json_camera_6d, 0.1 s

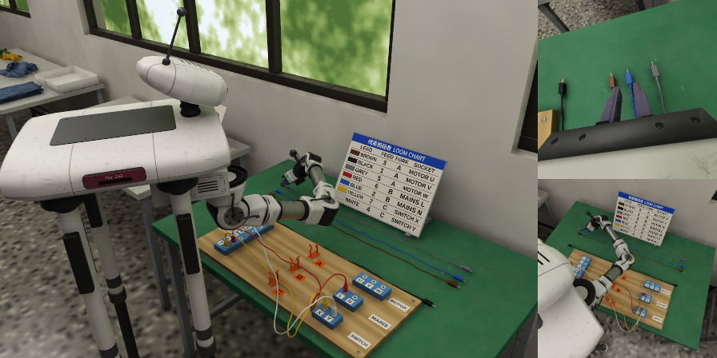R 72 17 2071, -45 39 81, 73 -37 58, 21. Base. Camera 1080, -5 -88 -48
{"arm": {"position": [0.072, 0.017, 2.071], "rotation": [-0.521, -0.845, 0.116, 0.727, -0.368, 0.580], "gripper": 0.021}, "base": [0.000, 0.000, 0.000]}

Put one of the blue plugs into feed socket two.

{"arm": {"position": [0.071, 0.018, 2.073], "rotation": [-0.520, -0.846, 0.117, 0.728, -0.367, 0.579], "gripper": 0.021}, "base": [0.000, 0.000, 0.000]}
